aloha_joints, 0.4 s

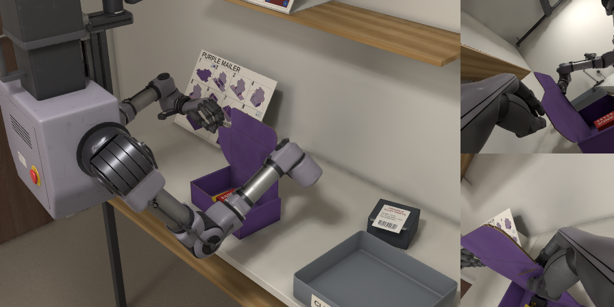R joints 30 -6 91 53 -83 27, 595 -19 947, -26 88 -40, 97 23 -11, 4, tips 14 27 124, 20 46 124, 5 47 125, -11 51 120, -28 48 109. L joints 35 29 63 116 -90 -79, 580 257 941, 17 -80 -57, -12 56 -82, 3, tips 15 -38 125, 21 -56 125, 5 -56 125, -12 -56 122, -30 -57 109. Torso joints 561. Base. Camera -407 -1243 1872, 50 71 -50, 81 -58 -2
[0.615, 0.514, 1.102, 2.028, -1.578, -1.374, 0.03, 0.015, -0.038, 0.125, 0.021, -0.056, 0.125, 0.005, -0.056, 0.125, -0.012, -0.056, 0.122, -0.030, -0.057, 0.109, 0.515, -0.096, 1.581, 0.917, -1.442, 0.480, 0.04, 0.014, 0.027, 0.124, 0.020, 0.046, 0.124, 0.005, 0.047, 0.125, -0.011, 0.051, 0.120, -0.028, 0.048, 0.109, 0.561, 0.000, 0.000, 0.000]

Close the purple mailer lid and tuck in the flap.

[0.434, 0.542, 1.327, 2.143, -1.426, -1.362, 0.03, 0.015, -0.038, 0.125, 0.021, -0.056, 0.125, 0.005, -0.056, 0.125, -0.011, -0.056, 0.122, -0.030, -0.057, 0.109, 0.510, -0.095, 1.581, 0.916, -1.442, 0.475, 0.00, 0.014, 0.053, 0.115, 0.019, 0.037, 0.120, 0.005, 0.034, 0.117, -0.011, 0.050, 0.120, -0.028, 0.049, 0.109, 0.561, 0.000, 0.000, 0.000]
